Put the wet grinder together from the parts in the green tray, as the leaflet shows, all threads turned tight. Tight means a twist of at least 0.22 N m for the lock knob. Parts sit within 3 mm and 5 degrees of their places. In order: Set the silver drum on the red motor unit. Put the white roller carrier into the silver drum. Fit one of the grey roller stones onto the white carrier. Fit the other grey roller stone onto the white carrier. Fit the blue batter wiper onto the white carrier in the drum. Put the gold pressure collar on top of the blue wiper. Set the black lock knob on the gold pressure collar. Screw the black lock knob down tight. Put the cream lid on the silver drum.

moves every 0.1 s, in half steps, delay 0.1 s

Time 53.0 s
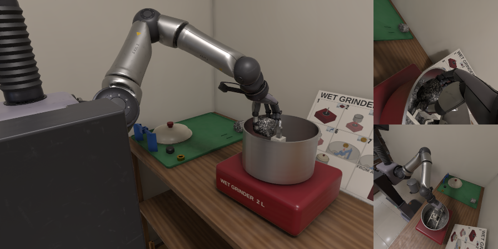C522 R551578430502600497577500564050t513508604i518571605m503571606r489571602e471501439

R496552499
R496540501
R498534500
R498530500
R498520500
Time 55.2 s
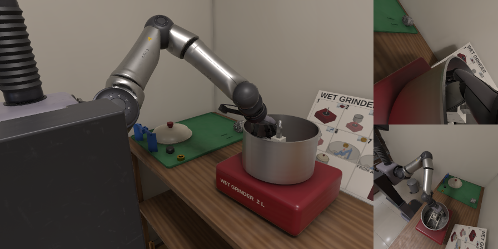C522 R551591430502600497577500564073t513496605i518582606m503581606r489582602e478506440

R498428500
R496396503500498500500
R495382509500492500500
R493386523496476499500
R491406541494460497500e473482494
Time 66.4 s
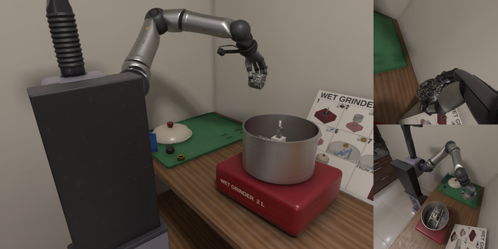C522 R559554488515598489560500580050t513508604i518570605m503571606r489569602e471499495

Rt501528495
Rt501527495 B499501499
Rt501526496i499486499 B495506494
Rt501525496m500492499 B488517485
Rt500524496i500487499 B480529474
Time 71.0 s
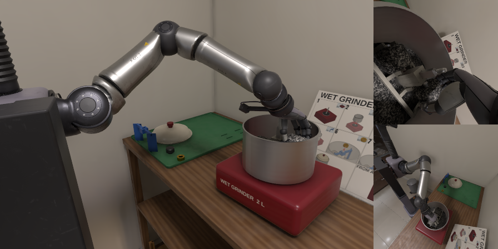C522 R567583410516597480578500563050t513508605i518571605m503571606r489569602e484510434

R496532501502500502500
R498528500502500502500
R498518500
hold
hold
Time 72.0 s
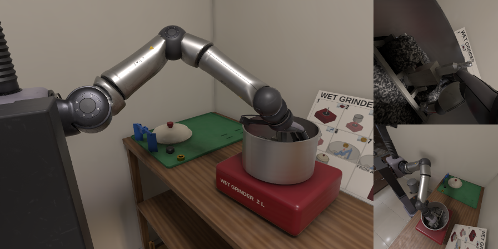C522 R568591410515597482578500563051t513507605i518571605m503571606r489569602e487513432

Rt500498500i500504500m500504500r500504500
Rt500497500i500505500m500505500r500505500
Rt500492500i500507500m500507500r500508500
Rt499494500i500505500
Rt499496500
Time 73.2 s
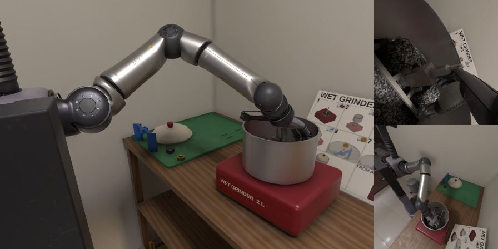C522 R568587411515597482578500563068t512499605i518579605m503580606r489579602e485511433

R473374522500482502500e457462512
R452384537502470502500e451458511
R432408553503456504500e445456509
R418434563503446504500e444456505
R410468570501440506500e448464505
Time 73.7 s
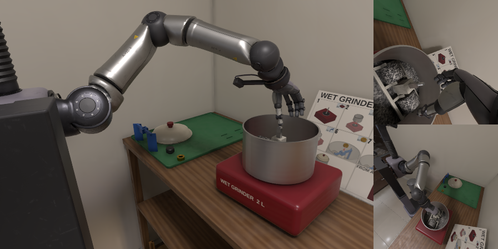C522 R561563416517598485567500574068t512499605i518579605m503580606r489579602e476503435

R409496575501436506500e454470504
R411518574501436506500e460478505
R411530574501436506500
R411534574499438506500
R409534575499438506500
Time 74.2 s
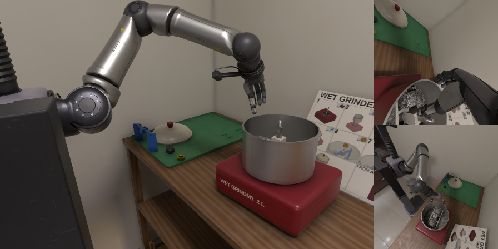C522 R543561432518598493527501596068t512499605i518579605m503580606r489579602e465496436

R409534575499438506500e471494510
R409534573501438506500e475498511
R411534572501438506500e478502515
R411532574501438506500
R411534572499438506500
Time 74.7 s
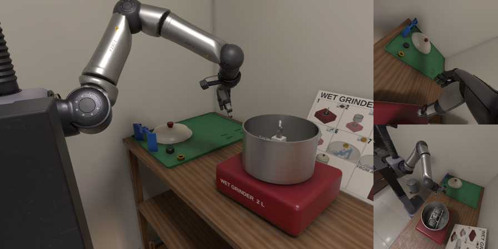C522 R524569448515599501481502598068t512499605i518579605m503580606r489579602e459495439

R411534574499438506500
R411534572499438506500e483510520
R413532574499438504500e481514525
R413532572499438504500e479518527
R411534572499438504500e479520527
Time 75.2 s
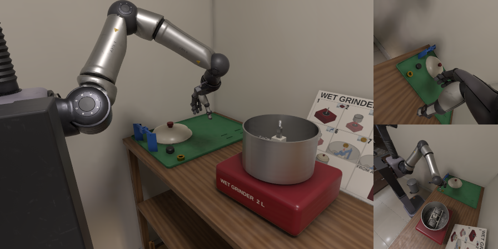C522 R507576463510599505443502582068t512499605i518579605m503580606r489579602e454496442

R411534572496438503500e478522529
R411534574496438503500e476526531
R411532574496438503500e474530534
R411534574496438503500e474536536
R411534572496438501500e473538538
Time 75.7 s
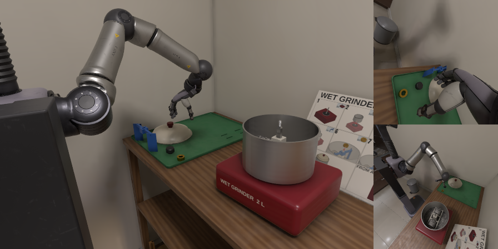C522 R486584481505600506410502543068t512499605i518579605m503580606r489579602e448501449

R411534572496440501500e473544538
R411532574496440501500e473550540
R411534574494440501500e475558540
R411534574494438501500e475564540
R411534572496438501500e477572539
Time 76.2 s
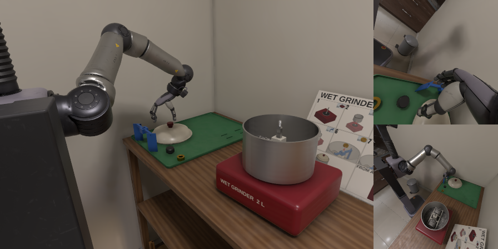C522 R468592497502600503400502499068t512499605i518579605m503580606r489579602e442510457

R413534572496438503500e481582537
R412532570496440503500e486592534
R422530565496446501500
R432524553498454500500
R456514534500470500500
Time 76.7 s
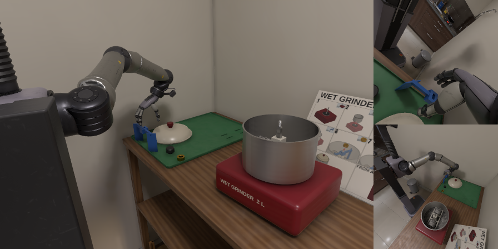C522 R449600513501600500411500455068t512499605i518579605m503580606r489579602e438528465

hold
R494500503
hold
hold
hold
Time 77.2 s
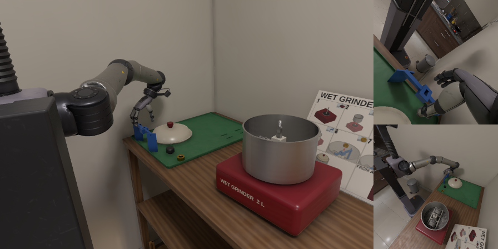C522 R444602518501600499418500443068t512499605i518579605m503580606r489579602e439537467

hold
hold
R501496496
hold
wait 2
R495520493500502502500t500503500i500496500m500497500r500496500
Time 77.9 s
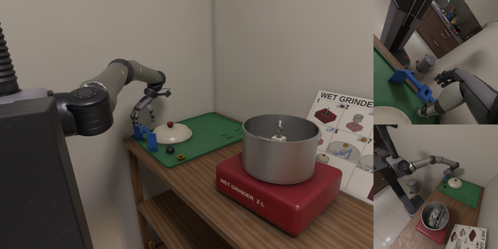C522 R444602517501600500418500443068t512499605i518579605m503580606r489579602e439537467

R491540491t500509500i500495500m500496500
R491550491t500504500r500496500
R495544495t500503500i500495500m500496500r500496500
R499528496t500503500i500496500m500495500r500496500
Rr500496500
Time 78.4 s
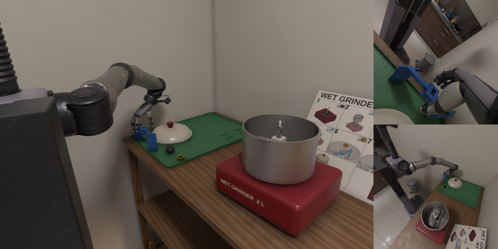C522 R443610517500600499417499444057t513505605i518573605m503575606r489574602e439540467

Ri500498500
Rt500507500i500495500m500498499
Rt500501500i500499500
Rt500507500i500496500m500497500
Ri500493500m500492500r500492500
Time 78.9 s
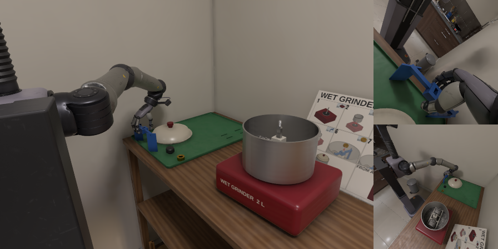C522 R443611517500600500417499444047t513510605i518569605m503570605r489571602e439541467

Rt500510500i500488500m500488500r500488500
Rt500510500i500489500m500488500r500488500
Rt501510498i500495499m500498499r500493500
Rt500500499i500499500m500498500
Rt501511497i500492498m500496499r500494500
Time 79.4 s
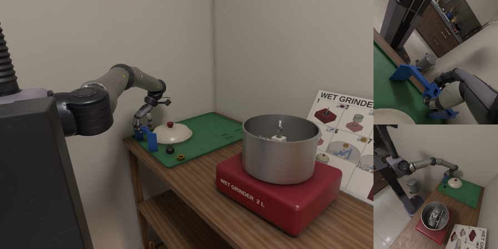C522 R443611517500600500417499444027t513520605i518559605m503560605r489558602e439541467

Rt502523493i499484496m500491498
Rt504537484i499477492m500489496
R501482494500504500500t504537483i499477491m500489496
R505452491500508500500t504534485i499478492
R518426482500522500500t503530488i499481494m501490497e490422485
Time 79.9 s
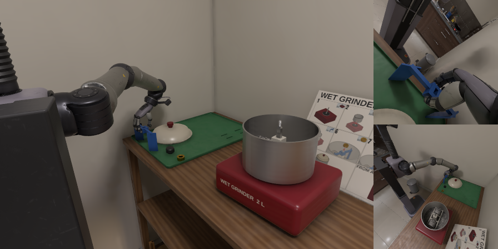C522 R443610516500600499416499445024t513522604i518558605m503558605r489554603e439540467

R534412467500542500500t502524491i499484495m501492497e491398477
R550418453500558500500t501519494i499486496m501493498e496390468
R558430448500566500500t501514496i499489497m500495498e503398463
R561444445500570500500t501511498i499491498m500495499e509412462
R562452447500570498500t501509498i500492498m500496499
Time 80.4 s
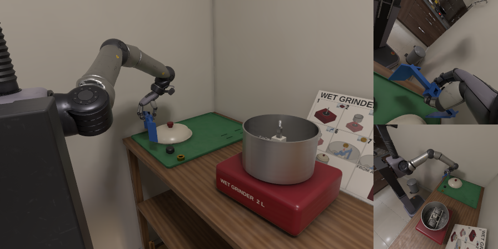C522 R452594509499600500403499477025t513521604i518558606m504559605r489553603e438520463

R562454447500570498500t501509498i500493498
R559452446500570500500t501509498
R559452446498570500500t501512497i499492498e507442459
R559454446498570500500t501515496i499490498m500495498e501450462
R560454448498570500500t502518495i499489497m500494498e497456462
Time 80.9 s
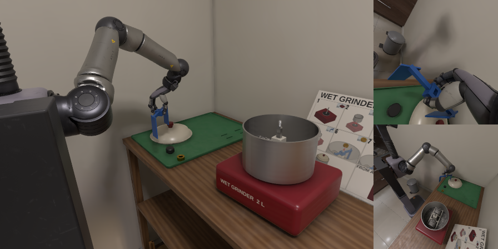C522 R466584498500600500404500530026t513520604i518558605m504559605r489553602e440505454

R560454448500570500500t502519495i499488497e497458462
R560454448500570500500e493460463
R562454447500570498500t502518495e491464465
R560454448500568498500t501517495i500488497e488470467
R560454448500568500500e486474472
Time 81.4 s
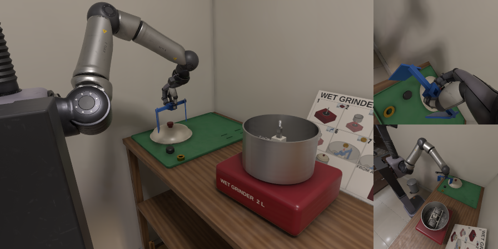C522 R479574487500600500432500574025t513521604i517558606m504558605r489553602e439495445

R560454448500570500500t501516496i500489497e483478476
R560454448500570500500t501515496e481482478
R560454448498570498500e480486483
R560454448498570498500t501514496m500495498e480490487
R560454448500570500500e479494491
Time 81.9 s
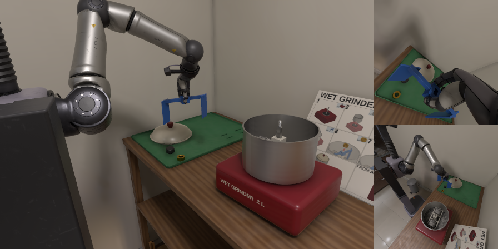C522 R492565476500600500478500598025t513520604i518558606m504558605r489553602e435491440

R560454448500570500500i499490497e481498496
R560454448500570500500t502516496e482504500
R560454448500570498500t502520495i499488497m500494498e483506506
R560456448500570498500t502521494i500487496m500493498e485510512
R560460450500570498500t502521494e490514517
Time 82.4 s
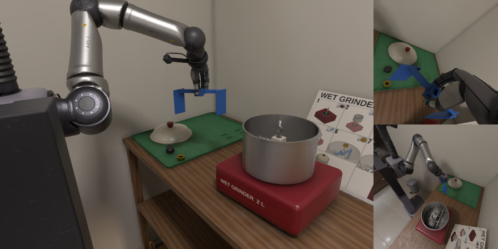C522 R506555464500600500530500595025t513520604i517558605m503558605r489553602e431490439

R560466450498570500500t502519494e497518523
R560470450498570500500t502518495i499488497m500494498e504522528
R560474448500570500500t501517495i499489497e508526531
R560480448500570498500t501516496e515530534
R560486448500570498500e521534538
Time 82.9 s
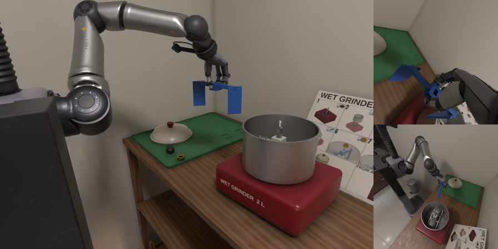C522 R519549453499600500574501567025t513520604i518558605m503558605r489553602e431494444

R560490448500570498500t501515496i500489497m500495498e528538541
R560494448500570498500i500490497e536544540
R560494450500570498500t501514496e541548539
R560496448500570500500e549552538
R560496448500570500500t501516496
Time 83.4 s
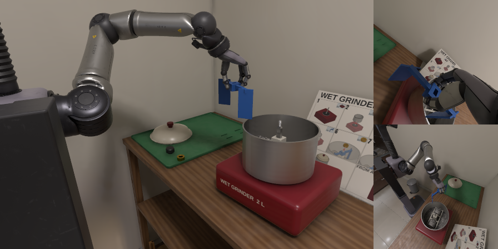C522 R531547443500600500597500526025t513520604i518557605m503558605r489553602e437502452

R560498448500570500500t502520495i499488497m500494498
R560496448498570498500t502523493i499486496m501493498
R560496448498570498500
R560496448500570498500t502520494i500486496e582558509
R560498448500570498500t502519495i500487497m500493498
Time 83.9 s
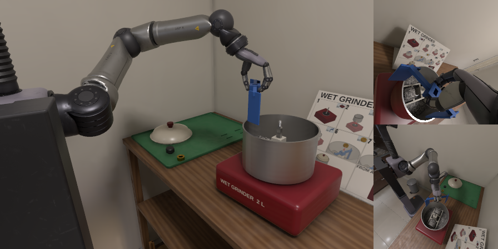C522 R546547431499600499595500469025t513521604i518558605m504558605r489553602e451513457

R560498448500572498500t502517495i500488497
R556498450500568500500t501516496i499489497m500494498
R552496453500564498500t501514496i499490497
R539498462500548498500t501513497i499491498m500495498
R521498477500528498500t501512497i499492498
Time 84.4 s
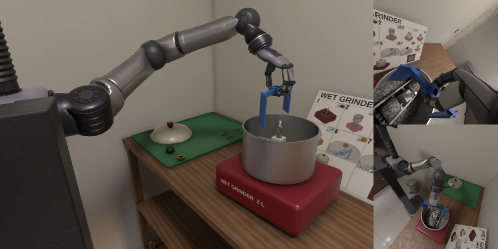C522 R558547421499600500569500427025t513520604i518557606m504558605r489553602e469523454

hold
R498496498t501513497i500491498
hold
Rt501515496i500490497
hold
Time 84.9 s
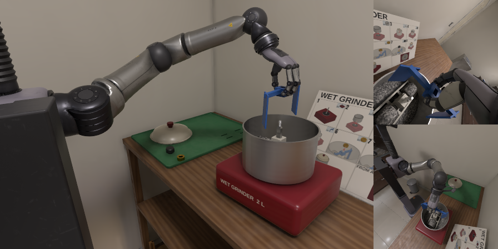C522 R560547419500600500562500422025t513520604i518557606m503558605r489553602e474524452

hold
R496498503
Rt502517496i499490497
Ri499489497m500494498
Rt502518495
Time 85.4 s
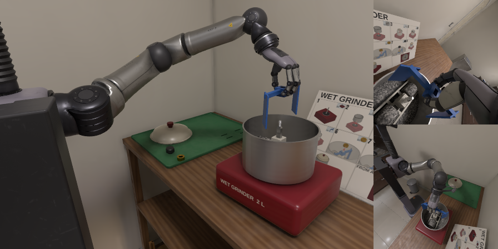C522 R560547419500600500562500422025t512520604i518557605m503558605r489553602e474524452

hold
hold
R498516502502502500500t502517496
R499534504502504500500e503520506
R499556504e498532512
R500568502t501516496
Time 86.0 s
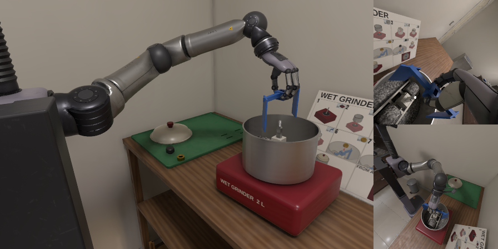C522 R560550420500600500562500421025t513520605i518557605m503558605r489553602e474525453

R498566500
R498556498t501515496i500490497m500495498
R496534499
hold
hold
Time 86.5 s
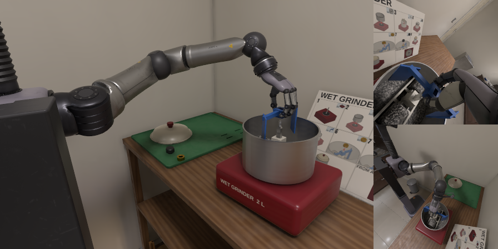C522 R561562420500600500561500421025t513520605i518557605m503558605r489553602e473531455

Rt502516496
hold
Rt502517495i499489497
R498504498
R498516498
R498526498
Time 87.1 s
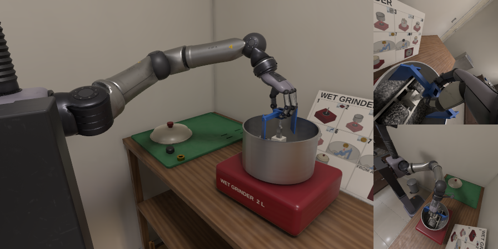C522 R561563420500600500561500421025t513520604i518557605m503558605r489553602e473531455

R500532498t501518495i499488497m500494498
R498532498t501519495
R498532498
R498532500t501518495
R498534500
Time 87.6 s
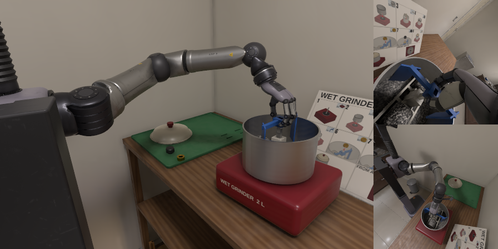C522 R561570420500600500561500421025t513520604i517557605m503558605r489553602e472533456

R498536500t501516496i500488497
R498538500
R498530498
R496518499t501516496i500489497
Rt501515496i500490497
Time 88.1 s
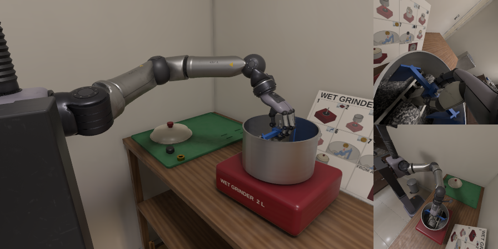C522 R561577420500600500561500421025t512520604i518557606m503558605r489553602e472535456

Rm501495498
hold
hold
Rt501508499i499495499m500497500
Rt501500500i499500500m499500500
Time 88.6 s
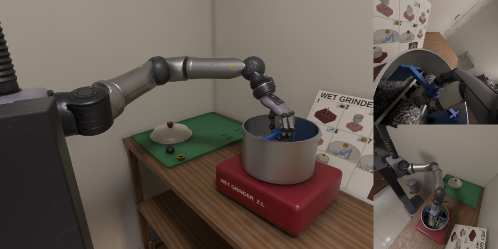C522 R561578420500600500561500421025t512520604i518557605m504558605r489553602e472535456

Rt500498500i500502500m499501500r500502500
R498500500t500498500i500503500m500503500r500503500
Rt500497500i501504500m500504500r500505500
Rt500493500i500508500m500508500r500512500
Rt500490500i500511500m500510500r500516500
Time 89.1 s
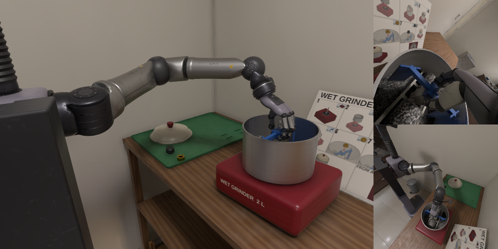C522 R561579420500600500561500421031t512517605i518560606m503561605r489555602e472535456

Rt500492500
Ri500505500
Rt500499500
hold
hold
R498484500
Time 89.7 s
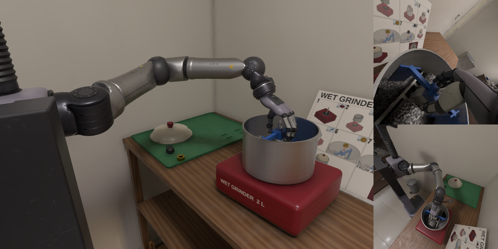C522 R561579420500600500561500421050t512508605i518571606m503571605r489571602e472535456

R496458501e500492498
R485430510502492500500e484482504
R467410523502478500500
R445414540500464500500
R426438554500452500500
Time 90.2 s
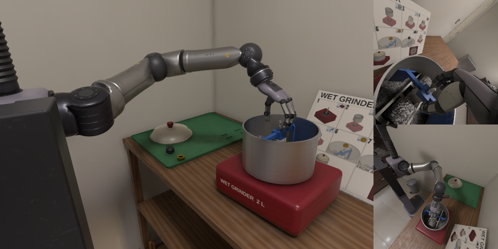C522 R558567422500600501567501426050t512508605i518571606m503571605r489571602e470532457

R416466564500446498500
R412486568500442498500
R412500568498442500500e391464513
R412510566498440500500e396468504
R414524566500440500500e401470497
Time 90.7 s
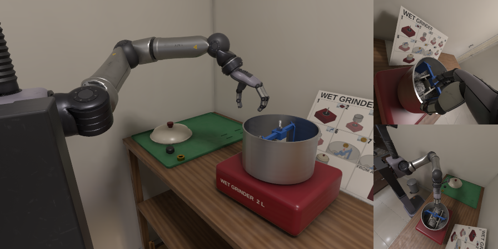C522 R540562436501600501591500458050t512508605i518571606m503571605r489571602e448522462

R414538566500442500500
R414554566500444500500
R418570563500444500500
R421580561500446500500e443482483
R423586559500448500500e454492488
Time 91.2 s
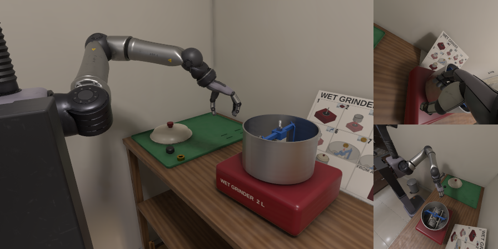C522 R523572451501600501600499500050t512508605i518571606m503571605r489571602e428516460

R423588559498450500500e461508495
R423588559500450500500e464520501
R425588556500448500500e465538509
R425588556500448500500e464560515
R425588556500448500500
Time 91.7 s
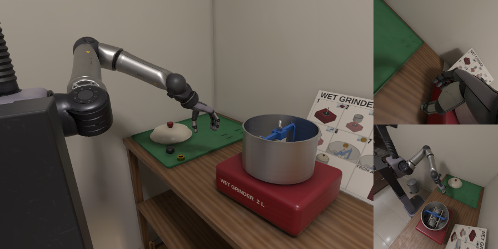C522 R507592464501600500593499538050t512508605i518571606m503571605r489571602e419518459

R425588558500448500500
R425590558500448500500
R425590558500450500500
R430582554502454502500
R439570544502460502500
